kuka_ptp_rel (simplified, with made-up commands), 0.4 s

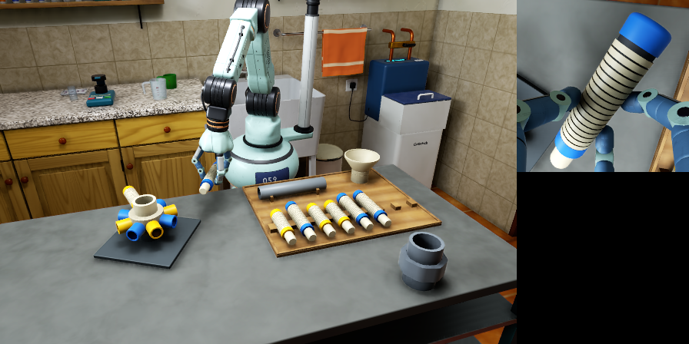R joints 33 21 100 -6 55 -92, 392 -298 105, -6 -12 -99, 46 88 -14, 38, tips 0 -30 146, 21 15 145, -21 14 145. Torso joints 311. Base. Camera 1357 -486 594, -85 29 -44, 33 94 -2

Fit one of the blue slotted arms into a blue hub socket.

PTP_REL {A1 10.45, A2 4.05, A3 -5.98, A4 2.71, A5 1.79, A6 -7.61}
GRIP(22.8)
